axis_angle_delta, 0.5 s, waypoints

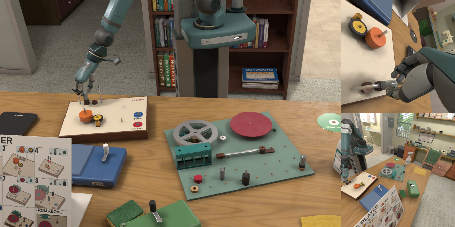R 258 -573 108, -21 -17 -96, 63 -78 0, 20, tips 15 29 124, 24 63 125, 6 64 126. Base. Camera 1677 -440 924, -81 12 -57, 19 98 -6

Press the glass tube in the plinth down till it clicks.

position: -0.8 1.0 4.0; rotation: 0.26 -0.53 -0.81 10.9; gripper: 4.4; thumb: 0.0 -1.2 0.0; index: 0.0 1.3 0.0; middle: 0.0 1.2 0.0
base: 0.0 0.0 0.0
